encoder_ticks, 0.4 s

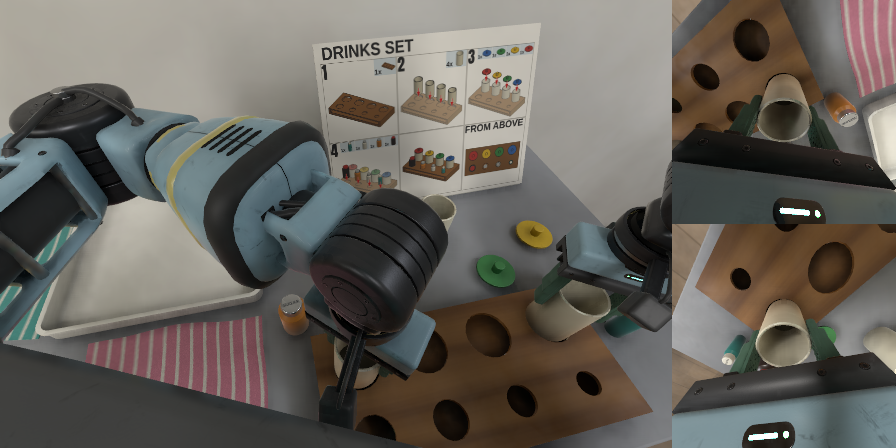R joints 106 57 -78 122 86 -95 74, 427 -252 99, -1 0 -100, 17 99 0, 60. L joints 112 14 -87 127 85 -95 92, 310 11 103, 1 0 -100, 34 94 1, 59. Torso joints 391. Base. Head 12 52. Camera 194 16 487, 60 13 -79, 21 -98 0
3253,2695,1157,3437,3024,967,2889,60,3321,2211,1058,3493,3019,964,3097,59,391,0,0,2048,2185,2639

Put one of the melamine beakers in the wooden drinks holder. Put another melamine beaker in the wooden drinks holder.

3240,2695,1151,3436,3009,978,2888,56,3309,2212,1044,3491,2999,971,3095,55,391,0,0,2048,2186,2639
